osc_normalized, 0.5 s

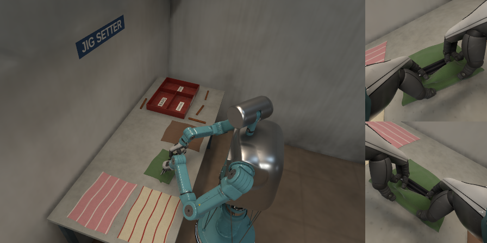R 461 -48 34, -24 30 -93, 97 3 -24, 18, tips 15 23 124, 15 69 125, 7 43 75. L 459 34 31, -22 -31 -92, -97 -3 24, 19, tips 15 -23 125, 15 -70 125, 7 -44 74. Base. Camera 168 943 1292, 20 -73 -66, -95 -31 6

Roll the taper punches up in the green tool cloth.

[0.005, -0.004, 0.027, -0.004, -0.006, 0.014, 0.57, 0.000, -0.009, 0.000, 0.006, 0.019, -0.003, 0.000, 0.000, 0.000, 0.003, 0.001, 0.030, 0.012, -0.008, -0.014, 0.58, 0.000, 0.000, 0.000, 0.001, -0.007, -0.001, 0.000, 0.000, 0.000, 0.000, 0.000, 0.000]
